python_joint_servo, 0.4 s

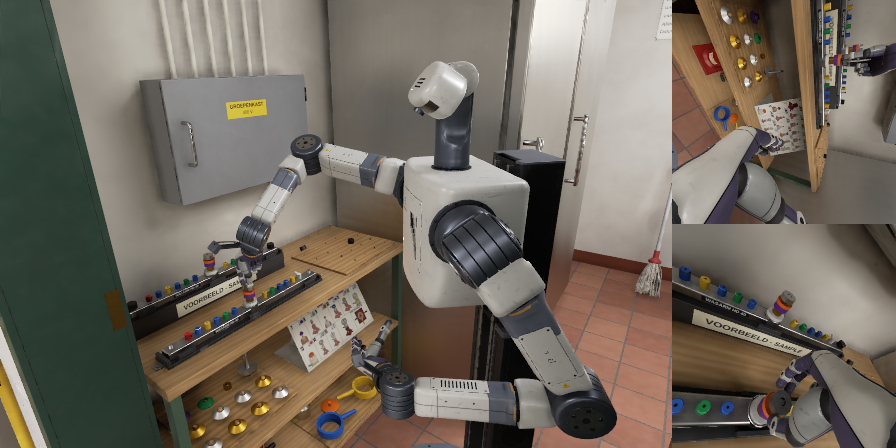R joints 104 36 -125 103 -111 88 -42, 552 -264 102, 0 0 -100, 37 -93 0, 34, tips 15 22 124, 23 71 126, 6 71 126, -10 41 66, -22 40 59. L joints -36 8 -15 123 77 -64 46, 215 -45 53, -29 -92 26, -64 38 66, 96, tips 15 12 123, 21 -106 124, 4 -106 125, -13 -107 122, -28 -104 102. Torso joints 688. Base. Camera 330 808 662, -4 -94 -34, -100 6 -4
right.servo_j([1.819, 0.629, -2.187, 1.799, -1.945, 1.532, -0.741])
right.gripper.move(0.034)
right.move_thumb(0.015, 0.022, 0.124)
right.move_index(0.023, 0.071, 0.126)
right.move_middle(0.006, 0.071, 0.126)
right.move_ring(-0.010, 0.041, 0.066)
right.move_little(-0.022, 0.040, 0.059)
left.servo_j([-0.624, 0.132, -0.254, 2.141, 1.340, -1.121, 0.794])
left.gripper.move(0.096)
left.move_thumb(0.015, 0.012, 0.123)
left.move_index(0.021, -0.106, 0.124)
left.move_middle(0.004, -0.106, 0.125)
left.move_ring(-0.013, -0.107, 0.122)
left.move_little(-0.028, -0.104, 0.102)
torso.move(0.688)
base.move(0.000, 0.000, 0.000)

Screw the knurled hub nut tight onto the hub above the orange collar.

right.servo_j([1.833, 0.920, -2.199, 2.003, -2.323, 1.080, -1.477])
right.move_index(0.023, 0.070, 0.126)
right.move_middle(0.006, 0.070, 0.126)
right.move_little(-0.021, 0.039, 0.060)
left.servo_j([-0.623, 0.132, -0.253, 2.135, 1.344, -1.120, 0.789])
torso.move(0.690)
